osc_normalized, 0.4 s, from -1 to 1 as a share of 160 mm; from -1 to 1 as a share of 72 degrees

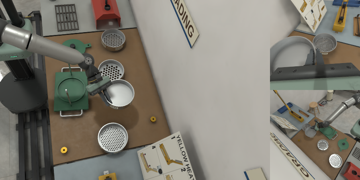R 580 580 164, 73 34 -59, 43 -90 1, 7. Base. Camera 1002 479 1149, -42 22 -88, 23 96 13

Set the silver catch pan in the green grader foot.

[-0.136, -0.237, 0.500, -0.005, -0.005, -0.003, 1.00, 0.000, 0.000, 0.000]
